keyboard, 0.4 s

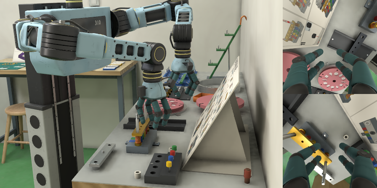R 25 386 1121, 0 100 0, 60 1 -80, 46, tips 19 -31 130, 19 31 131, -19 31 131, -19 -31 131. L 145 352 1344, 0 100 0, -98 0 -20, 32, tips 19 24 131, 19 -24 131, -19 -23 131, -19 23 131. Base. Camera 1302, -1 25 97, 100 4 0

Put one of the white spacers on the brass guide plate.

R> d24 f32 s26 e25
